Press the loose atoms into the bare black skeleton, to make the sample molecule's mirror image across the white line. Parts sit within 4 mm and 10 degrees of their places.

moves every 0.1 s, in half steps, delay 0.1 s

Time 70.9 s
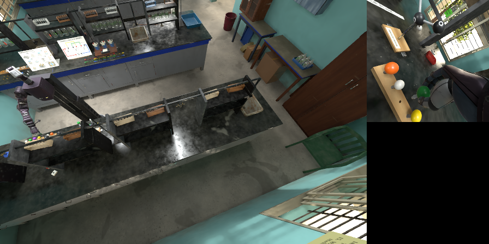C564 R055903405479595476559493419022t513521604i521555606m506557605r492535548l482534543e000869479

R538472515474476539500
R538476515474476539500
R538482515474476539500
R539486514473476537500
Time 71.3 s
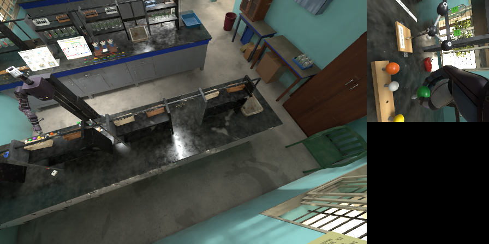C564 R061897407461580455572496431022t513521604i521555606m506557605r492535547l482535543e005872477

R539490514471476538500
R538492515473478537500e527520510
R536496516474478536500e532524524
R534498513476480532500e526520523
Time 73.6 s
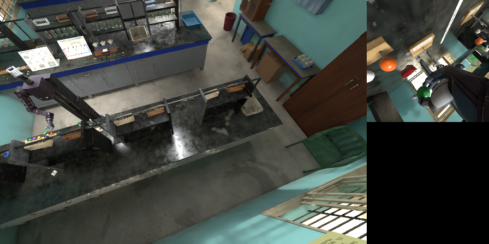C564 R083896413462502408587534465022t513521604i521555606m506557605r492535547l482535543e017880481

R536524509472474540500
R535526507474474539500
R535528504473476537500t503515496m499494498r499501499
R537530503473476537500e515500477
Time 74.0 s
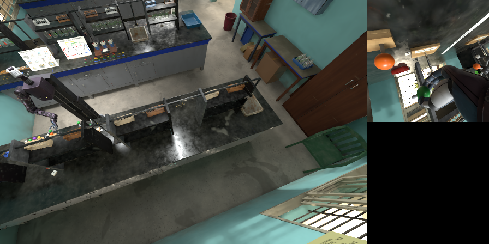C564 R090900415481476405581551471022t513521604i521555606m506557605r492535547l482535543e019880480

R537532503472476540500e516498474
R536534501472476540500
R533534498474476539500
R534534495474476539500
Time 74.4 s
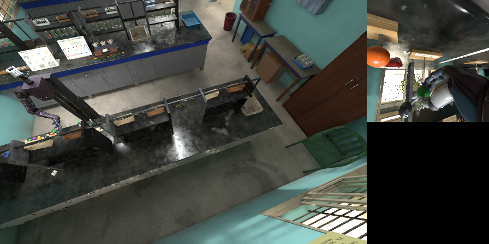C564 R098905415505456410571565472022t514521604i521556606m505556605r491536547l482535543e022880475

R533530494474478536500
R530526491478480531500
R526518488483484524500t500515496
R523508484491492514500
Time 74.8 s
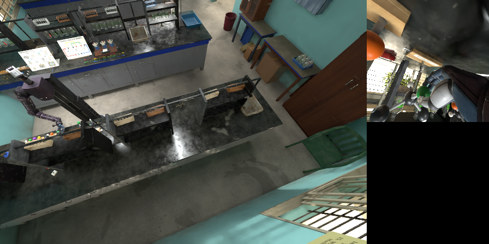C564 R105911415530445422558576469022t514521604i521556606m505556605r491536547l482535543e026880470

R519500482
R512498486501500502500
hold
hold
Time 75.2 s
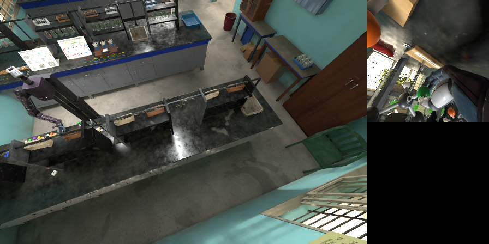C564 R108912411537444426554578468022t513521604i521556606m505556605r491536547l482535543e029880468

hold
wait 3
R502496499t501517495i498490497m501494498
R502492496m501493498
R503490493t501518495
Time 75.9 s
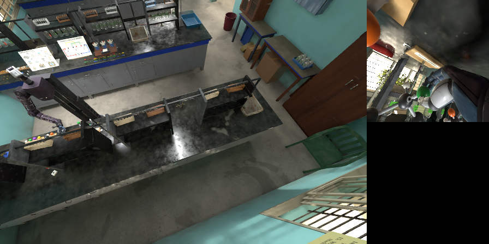C564 R108912411537445425554578468022t513521604i520556606m505556605r491536547l482535543e029880468

R504492492
R506492491
R506492491
R504492492
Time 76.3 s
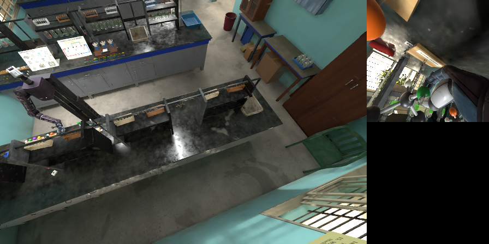C564 R109910410537444425554578468022t513522604i520556606m506557605r491536547l482535543e029879467

R503494493
R504494492
R504494492
hold
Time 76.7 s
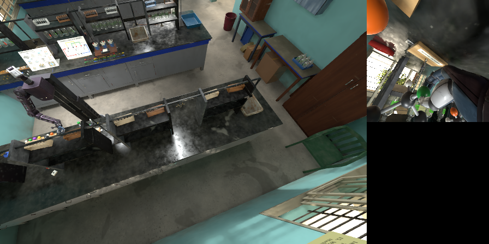C564 R109909409537445425554578469022t512522604i520556606m506557605r491536547l482535543e029879466

hold
hold
R503494493t504525490i498485495m499487495r500500501
R503490490t504530487i497483494m499485494
R505488486
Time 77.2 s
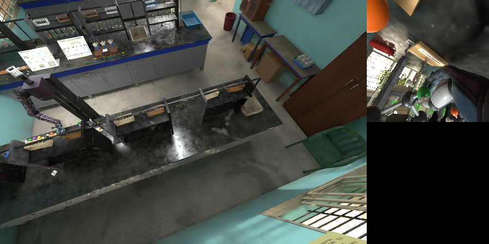C564 R109909408537445425554578469021t512522604i520556606m506557605r491536547l482535543e029879466

R507486485i497482493
R507486483t505529487r500500499
R507486483
R507488485
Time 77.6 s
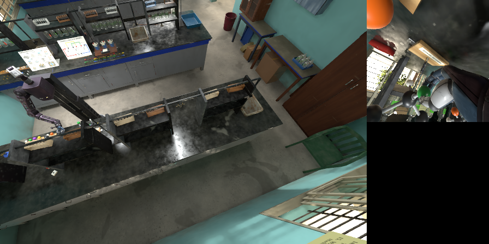C564 R109908407537445425554579469020t512523604i521555605m505557605r491536547l482535543e029879466

R507488485
hold
hold
R505492489t505527489i497484494m500486494
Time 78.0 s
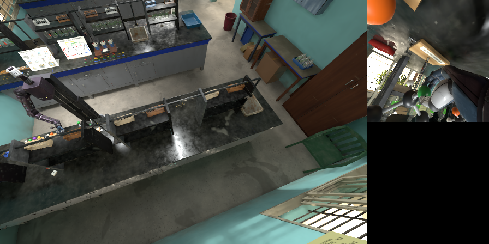C564 R110908407537445425553579469020t512523604i521556605m505557605r491536547l482535542e029879465

R505494494t504523492i497486495m500488495
R505496496t504520493i497487496m500489496
R503500500t503518495i497488497m500490497
R501500502t503517495m500491497
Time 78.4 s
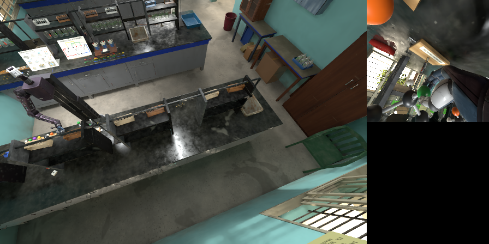C564 R110908407537445425554578469021t513523604i520556605m505557605r491536547l482535542e029879466

R501500502t502513497i499491498m500493498
R501500502t501505499i500497499m500498499
Rt500499500i500501500m500501500
Rt500498500i500504500m500504500
Rt500496500i500505500m500505500
hold
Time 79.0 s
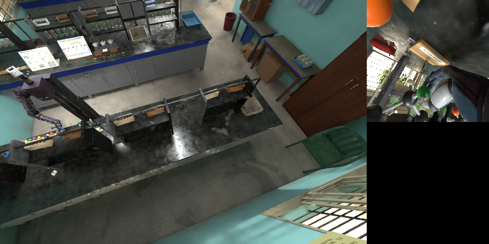C564 R109908407537444425554578468025t513520604i521558606m505559606r491536547l482535542e029879466

Rm500502500r500499501l500500501
Rr500498503l501498502
R500502503t500494500i499505500m500504500r500499505l500499503
R493506510502502496500t500492500i499508500m500507500r500499504l501498504
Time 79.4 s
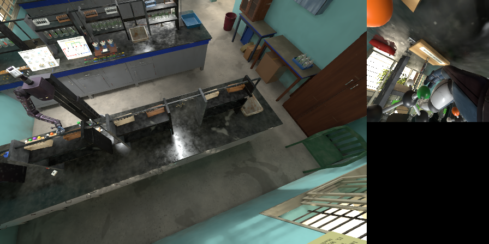C564 R109908407537444425554578468032t513517604i521562606m505562606r491534549l482534544e029879466

R482512520506504491500l500499505
R473514524511506477500r500500502
R466510522515510467500t500498500
R460506516520514456500r500500502
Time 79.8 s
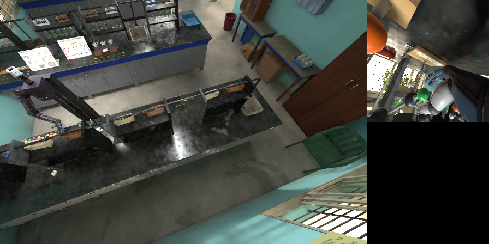C564 R105910411529445422561574471046t512510604i520569606m505569606r491534552l482532549e027879468

R454500511522518452500l501500501
R451498508524518451500r500500502
R449494505524518451500
R450492502524516451500
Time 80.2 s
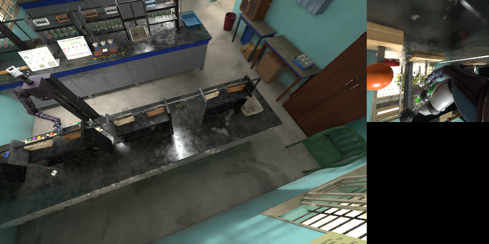C564 R095911412502453412579555473047t512509604i520569606m505569606r491534554l482532550e024880472

R449490497523518449500r500500501e470492509
R448488496523518449500
R448488496523518449500
R446486494524516451500
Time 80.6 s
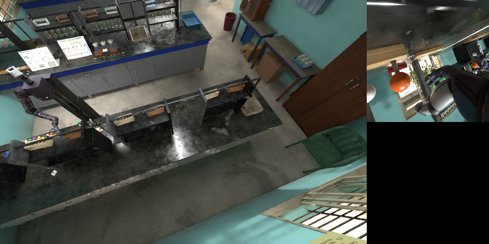C564 R083909412478472407590530470047t512509604i520569606m505569606r492534555l482532550e018879475

R446486494524516451500
R445484493524518451500
R444484491523518449500
R444486491523518449500
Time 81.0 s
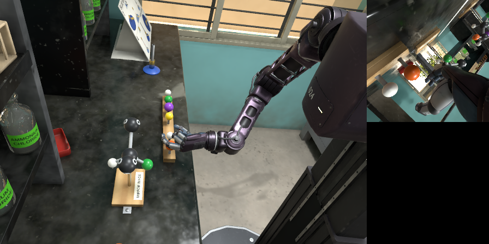C542 R513656407420495560439508421047t512509604i520569606m505569606r492534556l482532550e595625449

R505486558446518491500
R505486558448518492500e512468543
R504484559446518491500
R503486558446518491500
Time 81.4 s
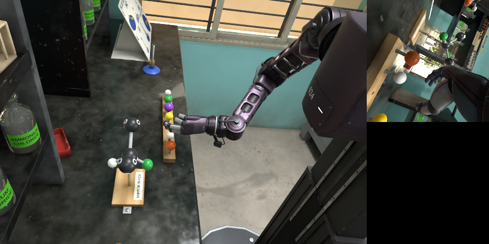C542 R515654421430527566429480433047t512509604i520569606m505569606r492534556l482532550e599619456

R503486558446516491500
R501486560447516493500
R502488562446518491500
R500490561446518491500
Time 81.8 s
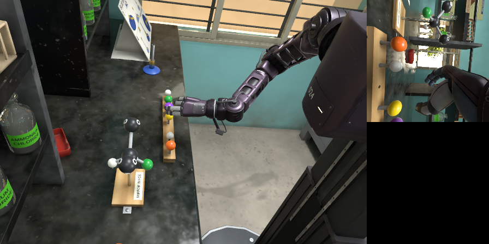C542 R516652433440555558420463452047t512509604i520569606m505569606r492534556l482532550e601611465

R501492560446516491500
R500494558448516492500
R498498557448516492500
R496502550455516492500
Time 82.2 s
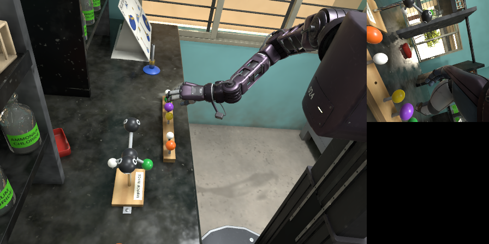C542 R516652444450577539414455477047t512509604i520569606m505569606r492534556l482532550e603600473

R496506540464512494500e498460522
R495514529478508495500e497480510
R494518521
R497514510
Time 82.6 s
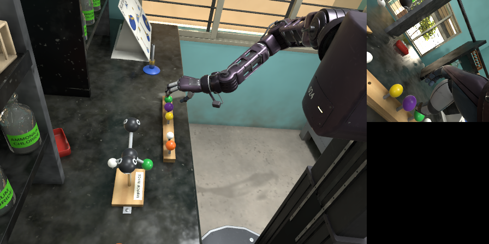C542 R516654452455586525411455494047t512509604i520569606m505569606r492534556l482532550e603593478

R499506504500500500500
hold
hold
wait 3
R494518501t500503500i500499499m500498499
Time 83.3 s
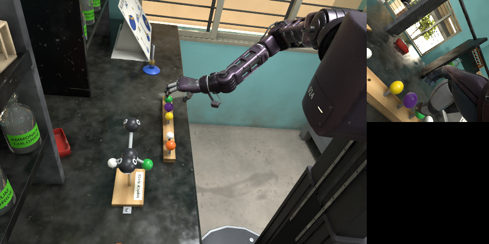C542 R515656453455586524411455494047t512509604i520569606m505569606r492534556l482532550e604594477

R489536504t500508500i500497500m500496499r500500499l500501499
R485548506t500503500i500499500m500498500r500499500l500501500
R485548506t500508500i500496500m500496500r500500499l500500499
R489540504t500502500i500498500m500499500r500500501l500500501
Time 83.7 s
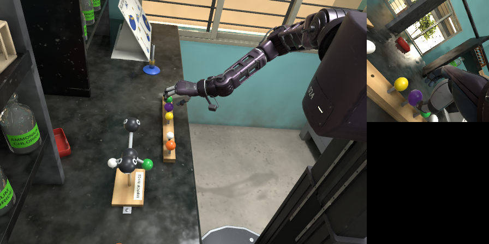C542 R514661454455586524411455494040t513514604i520568605m505566605r492534555l482533549e603598475

R493528502t500499500
hold
R498504499t500497500
hold
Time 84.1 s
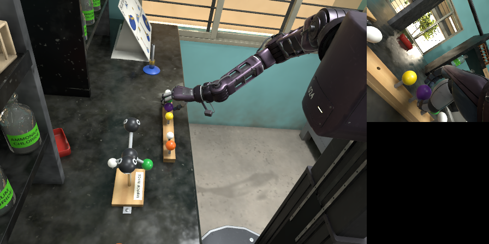C542 R512668455455586524411455494038t512515604i520566605m505565605r492534556l482533550e603603471

Rt500504500i500495500m500496500
Rt500505500
Ri500495500m500496500
Rt500504500i500495500m500496500
Rt500499500i500499500m500496500
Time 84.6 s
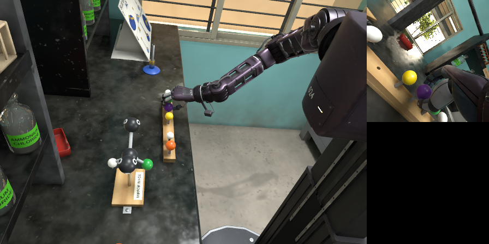C542 R512668455455586524411455494032t512517604i520561605m505562605r492534556l482533550e603603471

Rm500498500
Rt501506499i500497499r500500499l500500499
Rt501513498i499494499m500497499r500500497l500500498
Rt501510498i500496499m500498499l501500498
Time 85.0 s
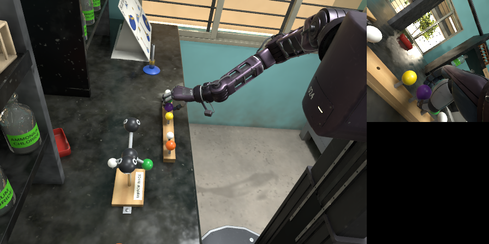C542 R512667455455586524411455494031t512516604i520560605m505560605r492534556l482533550e603603471

Rt501510498i499495499m500497499l501500498
R500492497m500496499r500500498l501500498
R498482499t501511498i499493499m500495499r500500498
R498472499r500500498l500500498
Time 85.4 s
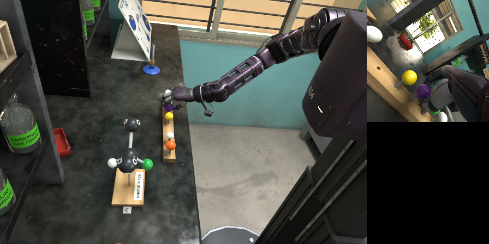C542 R512667455455586524411455494029t513519604i520560605m505560605r492534553l483533548e603603472

R497468498r500500498l500500498
R497472498t501512498r500500498
Rm500495498r500500498l500500498
Rr500500498
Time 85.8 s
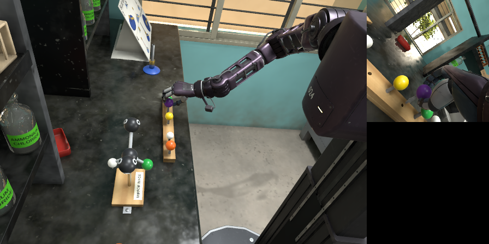C542 R512662455455586525411455494028t513519604i520559605m505560605r492534550l482533545e603599474

Rt501513497i499493498r500501498l500501498
hold
R500496497m500494499
R496480492500498497500t501514497r500501499l500501499
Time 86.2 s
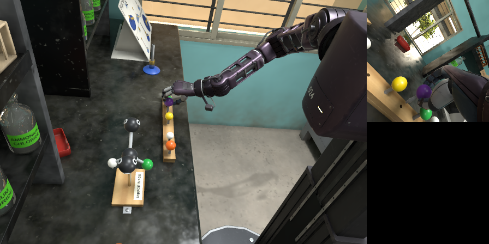C542 R512661455455586524411455494028t513519605i520559605m505559605r492534548l482534543e603599474

R487462484499496494500i499493499
R472446468498494486500m499494498
R457436451497490478500t501515496i499492498r499501499
R442432434495486471500
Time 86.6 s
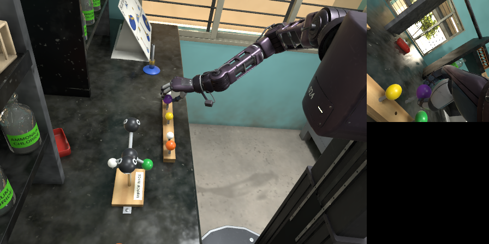C542 R509655453458588523409459492028t512519605i520559605m505559605r492535547l482535543e599595476

R434434425494484469500
R430438417493482467500
R430440414493482467500
R430442411493482467500
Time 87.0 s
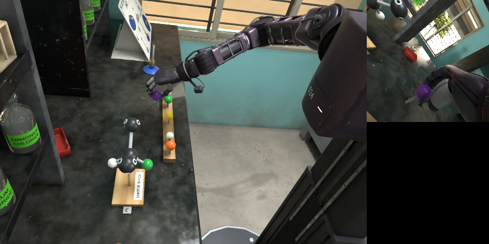C542 R498643439475595517404478484028t512519604i520559605m505559605r491536547l482535542e584592475

R430446411493484467500e386492448
R431448410493484467500
R431448410493484467500
R431450407493482467500e386464415
